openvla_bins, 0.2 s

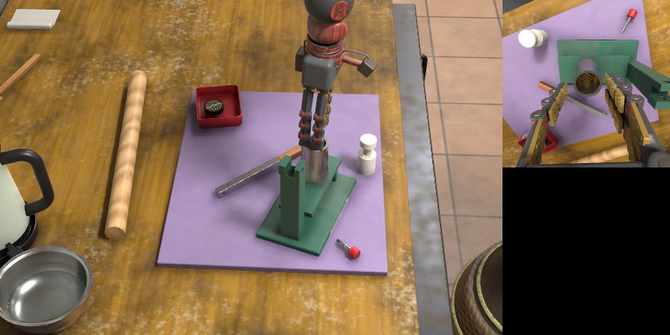R 124 -75 1557, -1 72 69, -37 64 -68, 59. Camera 1224, -3 -73 -69

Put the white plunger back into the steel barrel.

141 115 130 127 106 119 93
